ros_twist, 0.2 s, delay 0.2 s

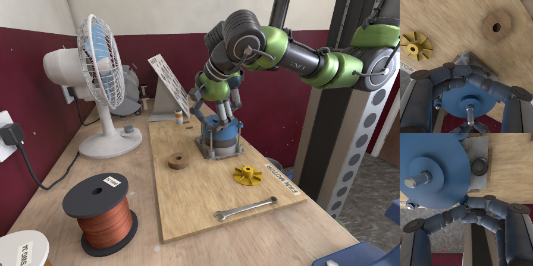R 455 43 108, 0 4 -100, -1 -100 -4, 0, tips 0 -8 128, 12 10 131, -12 -2 127. L 555 133 106, 2 -3 -100, 55 -83 4, 0, tips 0 11 128, 12 -2 129, -12 -8 130. Base. Camera 721 562 322, -27 -86 -44, -95 32 -3

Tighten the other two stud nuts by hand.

right_twist: {linear: {x: 0.001, y: -0.006, z: 0.001}, angular: {x: 0.02, y: 0.00, z: 0.85}}
right_gripper: {position: 0.000}
right_thumb: {thumb_x: 0.000, thumb_y: -0.088, thumb_z: 0.086}
right_index: {index_x: 0.000, index_y: 0.088, index_z: 0.065}
right_middle: {middle_x: 0.000, middle_y: 0.052, middle_z: 0.046}
left_twist: {linear: {x: 0.001, y: 0.004, z: 0.000}, angular: {x: -0.02, y: 0.00, z: 0.84}}
left_gripper: {position: 0.000}
left_thumb: {thumb_x: 0.000, thumb_y: 0.011, thumb_z: 0.005}
left_index: {index_x: 0.000, index_y: 0.000, index_z: 0.000}
left_middle: {middle_x: 0.000, middle_y: -0.013, middle_z: 0.006}
cmd_vel: {linear: {x: 0.000, y: 0.000}, angular: {z: 0.00}}
